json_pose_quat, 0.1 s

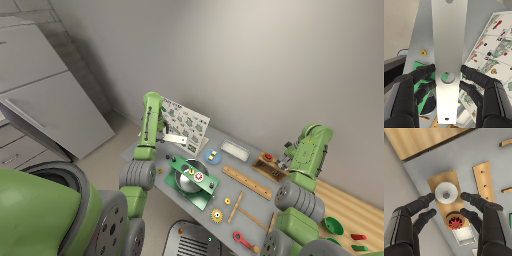R 544 -411 160, 0 1 -100, -75 67 0, 49, tips 18 -33 147, 18 32 146, -18 32 146, -18 -33 147. L 521 289 226, 0 0 -100, 100 1 0, 44, tips 18 30 146, 18 -30 146, -18 -30 146, -18 30 146. Base. Camera 110 16 826, 64 14 -75, 22 -98 0
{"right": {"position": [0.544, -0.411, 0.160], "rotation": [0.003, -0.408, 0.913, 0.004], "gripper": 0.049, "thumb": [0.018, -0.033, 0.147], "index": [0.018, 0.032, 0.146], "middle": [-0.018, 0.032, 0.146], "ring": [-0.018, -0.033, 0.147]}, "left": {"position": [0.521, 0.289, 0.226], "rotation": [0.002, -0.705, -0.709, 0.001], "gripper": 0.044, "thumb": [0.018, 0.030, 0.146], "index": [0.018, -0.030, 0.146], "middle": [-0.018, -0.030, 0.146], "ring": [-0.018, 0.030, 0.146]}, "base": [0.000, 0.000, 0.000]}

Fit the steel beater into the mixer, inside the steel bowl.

{"right": {"position": [0.539, -0.422, 0.156], "rotation": [0.002, -0.388, 0.922, 0.000], "ring": [-0.018, -0.032, 0.146]}, "left": {"position": [0.522, 0.288, 0.227], "gripper": 0.029, "thumb": [0.018, 0.008, 0.139], "index": [0.017, 0.001, 0.135], "middle": [-0.017, 0.001, 0.135], "ring": [-0.017, -0.001, 0.134]}}
